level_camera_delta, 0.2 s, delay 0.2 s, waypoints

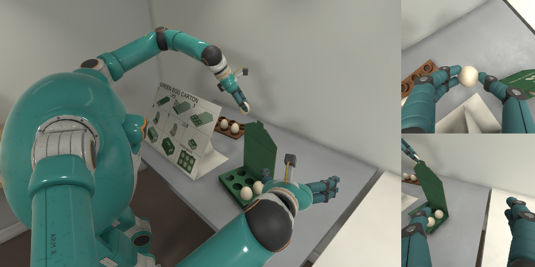R 200 390 401, 52 37 77, 85 -15 -50, 126, tips 0 -75 145, 12 74 147, -12 74 146. L 147 416 846, 52 86 2, 4 0 -100, 29, tips 0 25 145, 12 -19 146, -12 -23 146. Base. Camera 644, -3 54 84, 100 6 0

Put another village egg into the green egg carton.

R500500501500501500500t500499500i500500500m500500500 L478459410503519502486t500492498i500506498m500507498 B500500500
